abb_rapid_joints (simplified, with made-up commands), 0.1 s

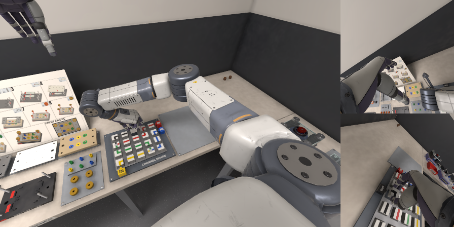R joints 83 20 -98 81 76 -115 165, 547 -160 921, 0 0 -100, -24 -97 0, 24, tips 16 25 124, 24 64 126, 6 65 125, -10 42 58, -22 41 52. L joints 111 5 -73 65 69 -97 56, 624 -30 1294, 0 0 -100, -100 0 0, 96, tips 15 12 123, 21 -106 124, 4 -106 125, -13 -107 122, -28 -104 102. Torso joints 719. Base. Camera 114 -49 1432, 56 -42 -71, -61 -79 0
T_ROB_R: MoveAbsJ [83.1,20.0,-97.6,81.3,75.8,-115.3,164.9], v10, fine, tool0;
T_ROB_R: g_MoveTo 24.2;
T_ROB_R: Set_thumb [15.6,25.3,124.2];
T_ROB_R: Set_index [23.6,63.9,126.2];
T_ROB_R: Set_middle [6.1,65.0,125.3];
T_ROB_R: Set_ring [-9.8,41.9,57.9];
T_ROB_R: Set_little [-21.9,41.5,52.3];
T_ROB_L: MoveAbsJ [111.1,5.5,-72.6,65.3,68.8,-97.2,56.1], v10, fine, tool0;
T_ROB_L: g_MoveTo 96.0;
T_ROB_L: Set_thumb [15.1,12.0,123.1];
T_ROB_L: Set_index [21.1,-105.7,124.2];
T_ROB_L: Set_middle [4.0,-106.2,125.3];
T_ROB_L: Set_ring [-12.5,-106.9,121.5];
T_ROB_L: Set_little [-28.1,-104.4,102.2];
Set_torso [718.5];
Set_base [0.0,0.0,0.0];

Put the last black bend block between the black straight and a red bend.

T_ROB_R: MoveAbsJ [83.6,19.7,-99.1,80.8,76.8,-114.1,165.5], v60, fine, tool0;
T_ROB_R: g_MoveTo 9.2;
T_ROB_R: Set_thumb [16.0,33.2,123.0];
T_ROB_R: Set_index [23.3,59.7,124.9];
T_ROB_R: Set_middle [6.0,62.2,124.4];
T_ROB_R: Set_ring [-9.9,41.3,58.4];
T_ROB_R: Set_little [-21.5,41.1,52.5];
T_ROB_L: MoveAbsJ [111.4,5.3,-72.5,64.8,69.0,-97.3,55.8], v20, fine, tool0;
Set_torso [715.7];
Set_base [0.0,0.1,0.0];
